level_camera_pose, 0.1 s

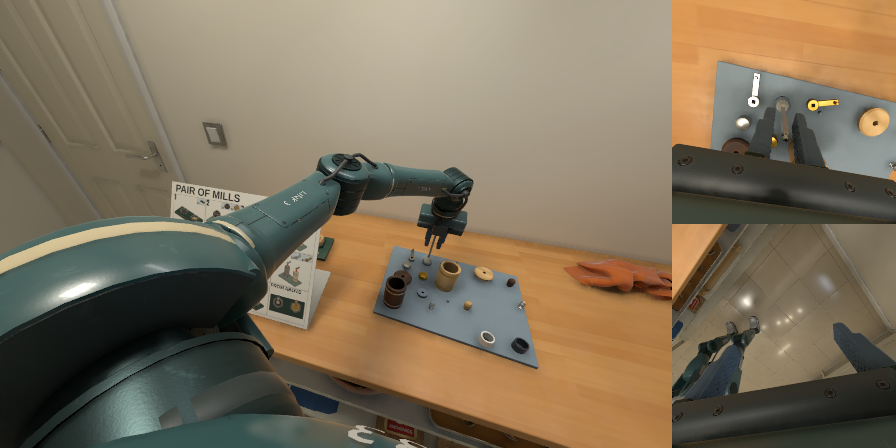R 636 187 -239, 0 100 0, 68 0 -73, 110. L 280 467 530, 6 99 16, 93 0 -38, 22. Base. Head 47 37. Camera 1441, 0 60 80, 100 0 0
R659547190500600500568500427110 L570617383506599516593500462022 B500500500 E500500

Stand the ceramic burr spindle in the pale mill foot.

L570621383506598516593500462022
